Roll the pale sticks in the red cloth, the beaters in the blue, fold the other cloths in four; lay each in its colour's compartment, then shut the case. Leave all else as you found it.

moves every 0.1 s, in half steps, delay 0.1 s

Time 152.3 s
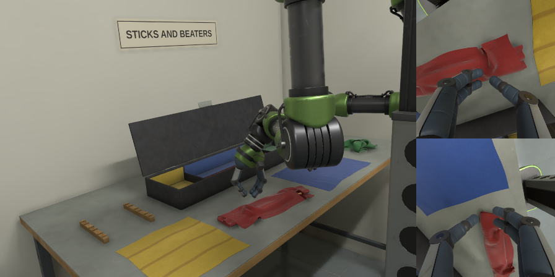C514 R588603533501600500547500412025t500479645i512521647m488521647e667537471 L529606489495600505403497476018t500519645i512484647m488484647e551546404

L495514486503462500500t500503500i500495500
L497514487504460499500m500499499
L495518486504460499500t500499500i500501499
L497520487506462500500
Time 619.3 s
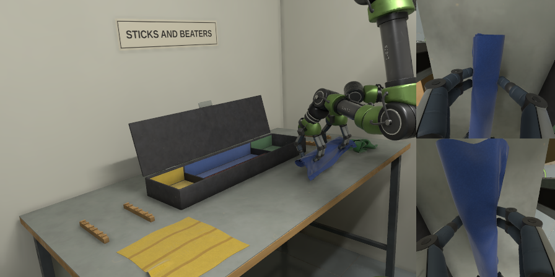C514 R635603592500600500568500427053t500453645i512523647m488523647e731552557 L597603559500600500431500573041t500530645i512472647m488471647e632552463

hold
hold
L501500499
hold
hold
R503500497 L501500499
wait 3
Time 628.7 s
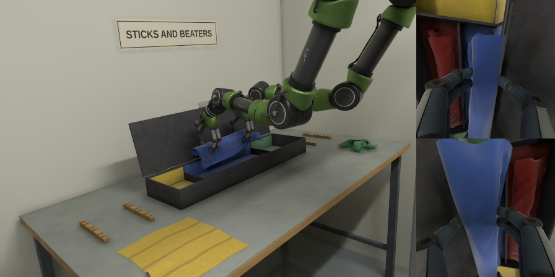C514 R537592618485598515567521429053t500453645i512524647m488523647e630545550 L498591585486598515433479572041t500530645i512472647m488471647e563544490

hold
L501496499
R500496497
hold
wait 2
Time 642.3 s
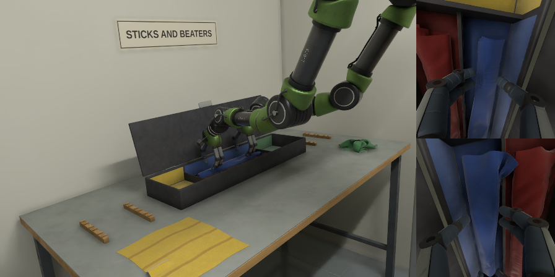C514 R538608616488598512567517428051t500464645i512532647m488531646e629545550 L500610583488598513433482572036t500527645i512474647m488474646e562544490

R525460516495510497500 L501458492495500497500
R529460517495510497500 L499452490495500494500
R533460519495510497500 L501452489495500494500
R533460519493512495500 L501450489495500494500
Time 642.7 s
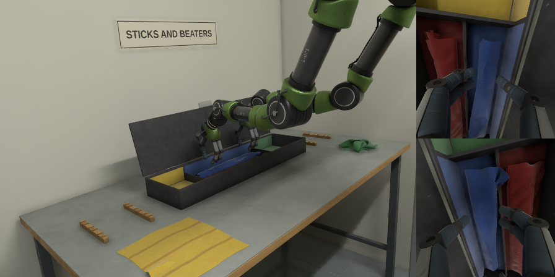C514 R542601619490599510563514424051t500464645i512532647m488531646e630545551 L500603582490599510432486572036t500527645i512474647m488474646e562544490

R529460517493512495500 L501452489495500494500
R525464516495510497500 L499458490
R519472512497508497500 L499468493495500497500
R511482506499504499500 L500482494
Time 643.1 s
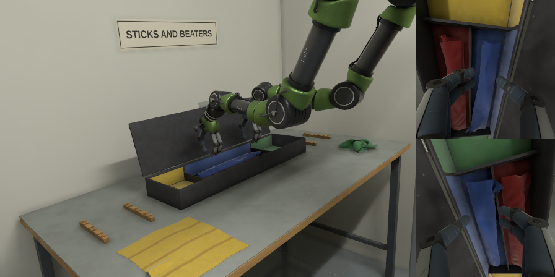C514 R548595622493600507558509419051t500464645i512532647m488531646e631545552 L500595580493600507432490573036t500527645i512474647m488474646e561544490

R506492500
L502496496500500500500
hold
R501498499
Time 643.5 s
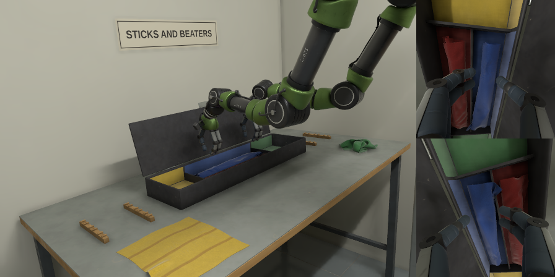C514 R548594623494600506557509419051t500464645i512532647m488531646e631545553 L499594580494600506432491573036t500527645i512474647m488474646e561543490

R503500500t500504500i500495499m500496500
R508506503t500512500i500487499m500488500
R512514508i500488500
R523524514500502500500t500511500i500495500m500494500
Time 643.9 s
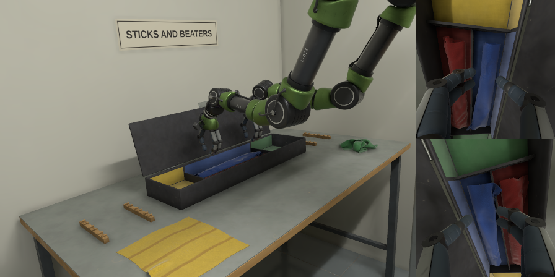C514 R549595623494600506557509419033t500472645i512522646m488523647e632545553 L499594580494600506432491573036t500527645i512474647m488474646e561544490

R529532520t500504500i500496500m500495500
R534540523t500504500
R534542523500502500500t500499500i500499500m500499500
R534542523t500506499i500495499m500496499
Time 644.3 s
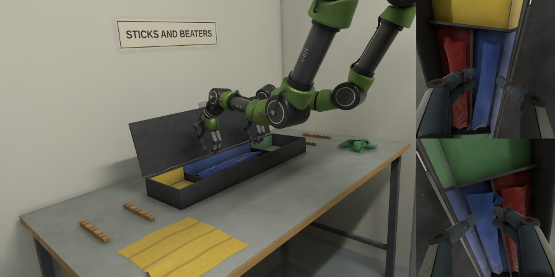C514 R554601627494600506557509418024t500478645i512519646m488519646e634545553 L499594580494600506432491573036t500527645i512474647m488474646e561544490

R531540520t500502500i500499500m500499500
R523534514t500505499i500496499m500496499
R515528508t500510496i500492497m500491497
R507522502t500501500i500499500m500499500
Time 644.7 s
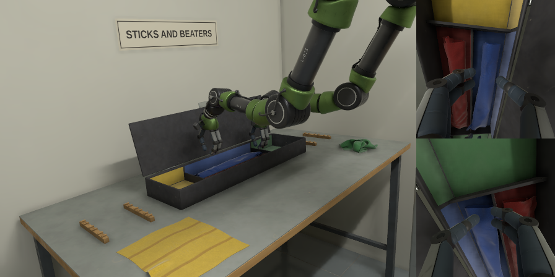C514 R558607630494600506556508418018t500481644i512516646m488516646e635546554 L499594580494600506432491573036t500527645i512474647m488474646e561544490

R504518499t500498501i500503501m500503501
R501516499t500495503m500506502
R501516499
R499514501
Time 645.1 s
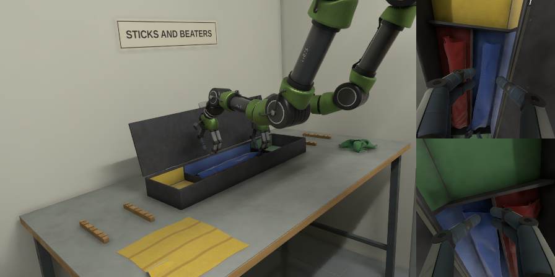C514 R558611631494600506556508418019t500481645i512517646m488517646e635546554 L499594580494600506432491573036t500527645i512474647m488474646e561544490

R494510505
R491506508
R491504508
R491506508
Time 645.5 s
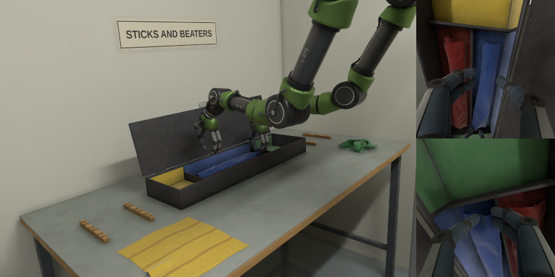C514 R557613632494600506556508418020t500481646i512518646m488518646e634544556 L499594580494600506432491573036t500527645i512474647m488474646e561544490

R491506508
R494508508
R494508508
R494508508
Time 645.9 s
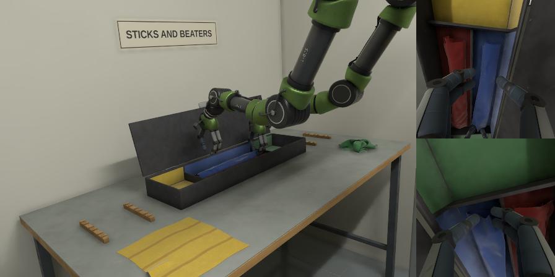C514 R556615633494600506556508418020t500481646i512518646m488518646e632543558 L499594580494600506432491573036t500527645i512474647m488474646e561544490

R493508507
R494508505
R497506503
hold
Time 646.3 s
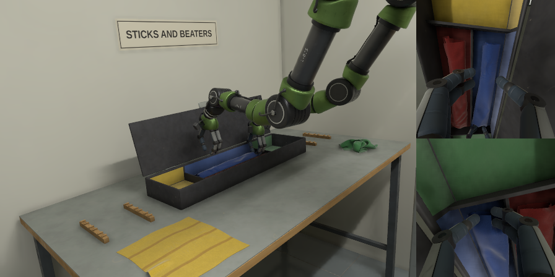C514 R554616635494600506556509418020t500481646i512518646m488518646e630542559 L499594580494600506432491573036t500527645i512474647m488474646e561544490

R500498500
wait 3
R503496497
R504492496
R507486493
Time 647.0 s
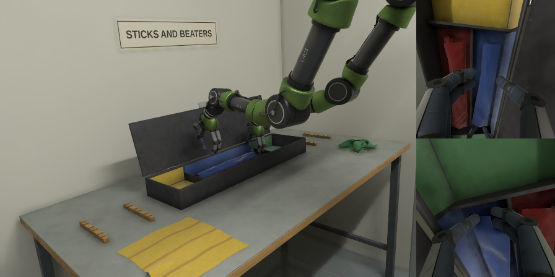C514 R554616635494600506556509418020t500481646i512518646m488518646e630541560 L499594580494600506432491573036t500527645i512474647m488474646e561544490

R508480491
R508472488
R507464486499500499500
R504454483
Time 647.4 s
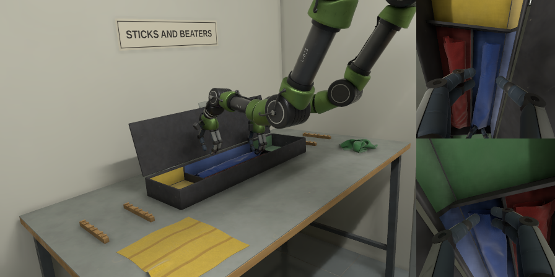C514 R555613634494600506556509418020t500481646i512518646m488518646e631543558 L499594580494600506432491573036t500527645i512474647m488474646e561544490

R501448480497500497500
R499444472496498496500
R496444466493496495500
R495442459493494495500
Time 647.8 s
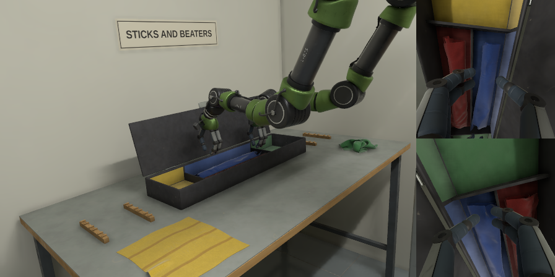C514 R555604630496600505557506418020t500481646i512518646m488518646e633544556 L499594580494600506432491573036t500527645i512474647m488474646e561544490

R497446457493494493500
R497454460495494494500
R496464469495494494500
R498478480
